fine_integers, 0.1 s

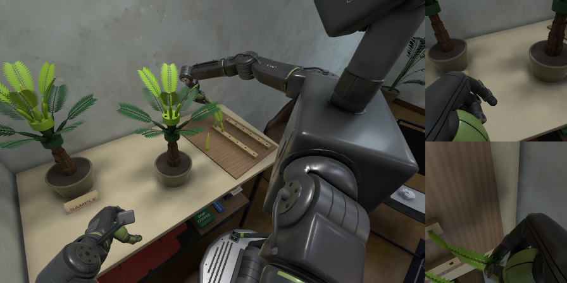R 502 -500 159, -73 -46 -51, 66 -26 -70, 0, tips 15 41 124, 16 53 126, 6 44 70, -10 40 62, -21 40 56. L 396 252 208, -23 -44 -87, -88 47 -1, 40, tips 15 -9 124, 15 -85 125, 7 -43 74, -10 -40 66, -21 -39 59. Base. Camera 143 423 745, 24 -71 -66, -92 -39 9
50242,-50050,15881,-18590,-17800,14417,0,1499,4102,12424,1634,5304,12570,626,4409,6992,-984,4009,6223,-2097,3998,5630,39573,25203,20792,13675,-22940,3770,4023,1506,-865,12441,1476,-8457,12529,659,-4319,7416,-968,-3984,6646,-2133,-3901,5940,0,0,0

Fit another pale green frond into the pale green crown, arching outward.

50233,-50080,16569,-18587,-17800,14413,59,1587,5303,11989,1823,4069,12108,626,4408,6696,-983,4003,5958,-2051,3961,5493,39577,25205,20790,13678,-22948,3775,4042,1495,-805,12442,1471,-8452,12531,660,-4320,7427,-972,-3977,6648,-2089,-3894,5917,-2,-6,0
